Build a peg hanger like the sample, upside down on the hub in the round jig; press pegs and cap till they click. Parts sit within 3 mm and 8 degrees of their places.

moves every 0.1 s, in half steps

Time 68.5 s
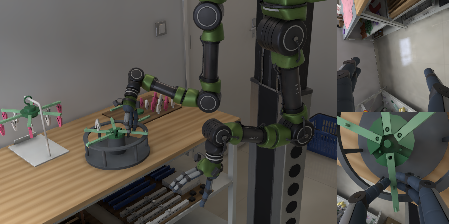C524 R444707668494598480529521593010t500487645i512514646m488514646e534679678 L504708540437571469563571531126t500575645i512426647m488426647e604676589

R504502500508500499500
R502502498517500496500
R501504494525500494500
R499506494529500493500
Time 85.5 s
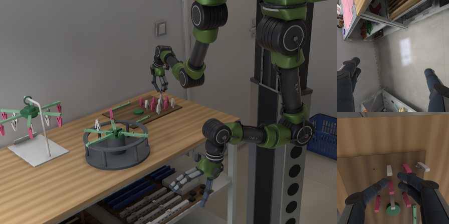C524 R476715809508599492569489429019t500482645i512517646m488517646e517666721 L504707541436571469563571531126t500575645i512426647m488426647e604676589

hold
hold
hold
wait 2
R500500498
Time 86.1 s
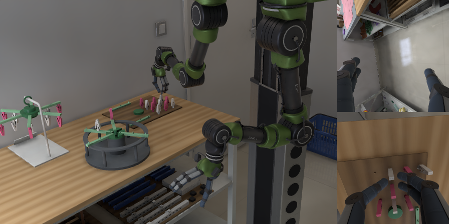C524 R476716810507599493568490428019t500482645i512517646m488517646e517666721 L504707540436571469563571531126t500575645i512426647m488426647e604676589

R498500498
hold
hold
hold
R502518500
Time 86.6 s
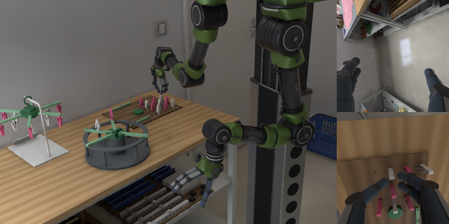C524 R476717809507599493568490428019t500482645i512517646m488517646e517666721 L504707540436571469563571531126t500575645i512426647m488426647e604676589

R502540500
R502560498
R500566498
R500558498
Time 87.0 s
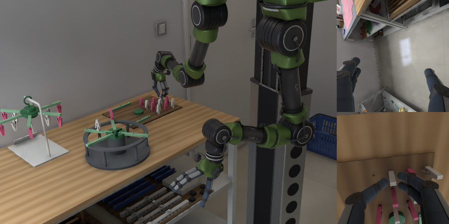C524 R476724810507599492568489428019t500482645i512517646m488517646e517666721 L504707540436571469563571531126t500575645i512426647m488426647e604676589

R500544498
R502526498
hold
hold
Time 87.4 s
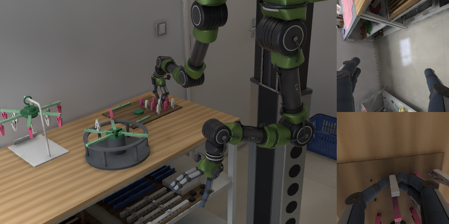C524 R475730809507599492568490428019t500482645i512517646m488517646e517666721 L504707540436571469563571531126t500575645i512426647m488426647e603676589

hold
R502500500
hold
hold
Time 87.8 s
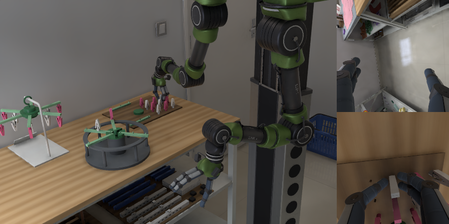C524 R476731809507599493568490428019t500482645i512517646m488517646e517666721 L504707540436571469563571531126t500575645i512426647m488426647e604676589

hold
Rt500504500i500496500m500496500
Rt500505500i500495500
Rt500505500m500495500
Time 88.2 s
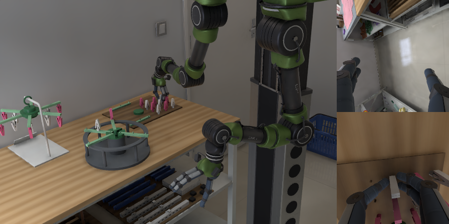C524 R476731810507599493568490428013t500485646i512515647m488515646e517666721 L504707540436571469563571531126t500575645i512426647m488426647e604676589

Rt500505500i500495500m500495500
Rt500501500i500499500m500499500
Rt500507497i500494498m500495498
Rt500514493i500489495m500490495
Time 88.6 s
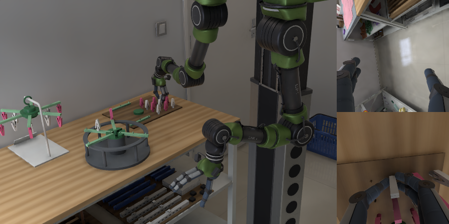C524 R476731810507599493568490428008t500487646i512512647m488512647e517666721 L504707540436571469563571531126t500575645i512426647m488426647e604676589

Rt500515492i500488495m500489495
R500494498t500514493
R502476498t500514494i500487495m500488496
R500452498t500515493i500486494m500487495
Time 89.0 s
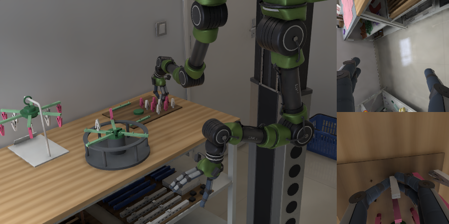C524 R476730810507599493568490428005t500489644i512512646m488512646e517666721 L504707540436571469563571531126t500575645i512426647m488426647e604676589

R499426494
R495408485500496500500
R482400456500490500500
R467402424500480500500
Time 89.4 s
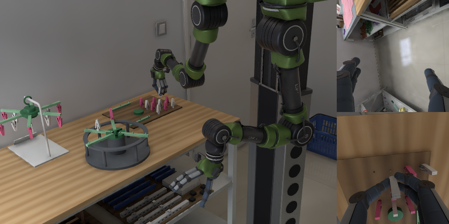C524 R475717808507600493570490429005t500489644i512512646m488511646e517667720 L504707540436571469563571531126t500575645i512426647m488426647e604676589

R452416391500472502500
R440430370500468502500
R435442357498464500500
R434448351498462500500
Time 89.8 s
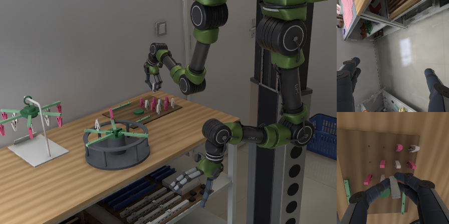C524 R466705790507600495580491441005t500489644i512512646m488511646e517671710 L504707540437571468563571531126t500575645i512426647m488426647e604676589

R434452349498462500500
R432456349498462500500
R432456349498462500500t500514494m500488495
R432456347498460502500
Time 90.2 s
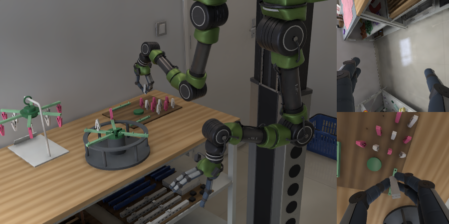C524 R457699769509600497589491456005t500489644i512512646m488511646e517674700 L504707540437571468564571531126t500575645i512426647m488426647e604676589

R432458347498460502500
R432460347498460502500
R430460347500460500500
R430462347498460500500
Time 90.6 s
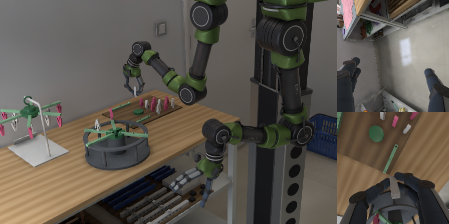C524 R446692746509600498597491476005t500489644i512511646m488511646e516675693 L504707540437571469563571531126t500575645i512426647m488426647e604676589

R430462347498460500500
R432464347498462500500
R432468347498462500500
R432478349498462500500
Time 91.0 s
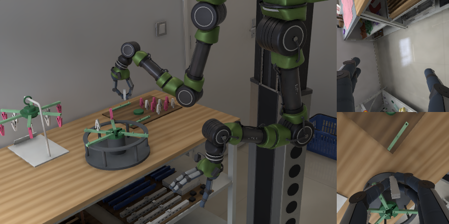C524 R433686719510600501600490499005t500489644i512511646m488511646e512675688 L504708540437571469564571531126t500575645i512426647m488426647e604676589

R437510359498464498500
R444548374498468498500
R456578397498474500500
R467588424498480500500
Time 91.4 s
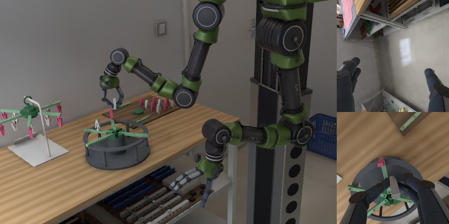C524 R424691699511599503598489518005t500489644i512511646m488511646e509675684 L504708540437571469564571531126t500575645i512426647m488426647e604676589

R482572454
R492546477
R499522492
hold
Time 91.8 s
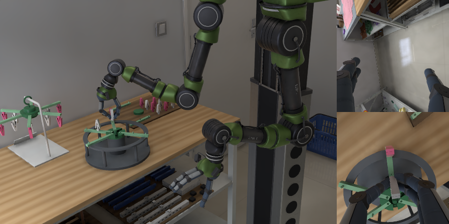C524 R421700693511599503597489523005t500489644i512511646m488511646e511675682 L504708540437571469563571531126t500575645i512426647m488426647e604676589

R502502498500500502500
hold
hold
hold
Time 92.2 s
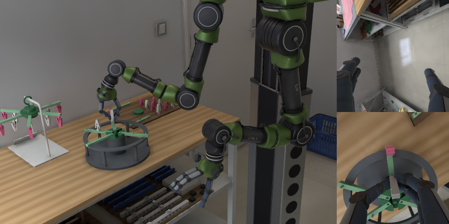C524 R421701693510599502597489523005t500489644i512511646m488511646e511676682 L504708540437571469563571531126t500575645i512426647m488426647e604676589

Rt500513495
hold
R504498502
Ri500487494
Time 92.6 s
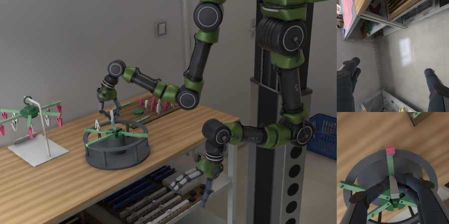C524 R421701693510599502597490523005t500488645i512511646m488511646e511676682 L504708540437571469563571531126t500575645i512426647m488426647e604676589

Rm500489495
Rt500513495i500488495
Rm500490496
hold
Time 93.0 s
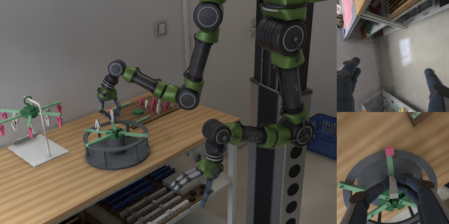C524 R421701693510599502597490523005t500488645i512511646m488511646e512676682 L504708540437571469563571531126t500575645i512426647m488426647e604676589

Rt500512494i500489495
Rt500512495
R502502500500498502500m500491496
R504508500499494508500
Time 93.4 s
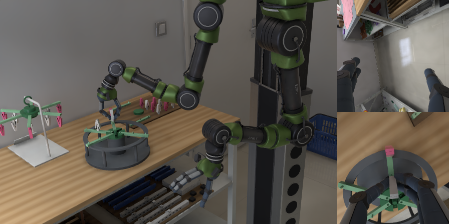C524 R421701693510599502597490523006t500488645i512511646m488511646e512676682 L504708540437571469563571531126t500575645i512426647m488426647e604676589

R504510500499492510500
R506510501
R504510500
R504512500
